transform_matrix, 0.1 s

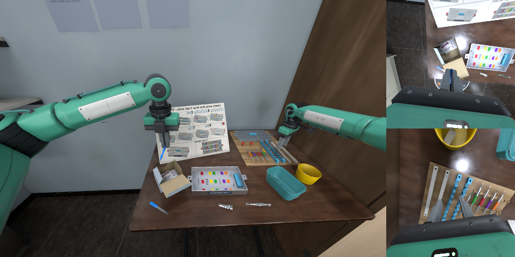R 699 -522 854, 0 0 -100, -47 89 0, 42. L 537 83 1001, 0 -1 -100, -8 -100 1, 5. Base. Camera 146 -5 1295, 86 -3 -50, -4 -100 0
right matrix: -0.885 -0.465 -0.004 0.699 -0.465 0.885 -0.001 -0.522 0.005 0.001 -1.000 0.854; gripper: 0.042
left matrix: 0.997 -0.080 0.004 0.537 -0.080 -0.997 -0.006 0.083 0.005 0.005 -1.000 1.001; gripper: 0.005
base: 0.000 0.000 0.000

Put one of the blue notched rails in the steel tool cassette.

right matrix: -0.981 -0.195 0.003 0.713 -0.195 0.981 -0.001 -0.519 -0.003 -0.001 -1.000 0.847
left matrix: 0.997 -0.081 0.004 0.537 -0.080 -0.997 -0.006 0.082 0.005 0.005 -1.000 1.001; gripper: 0.000
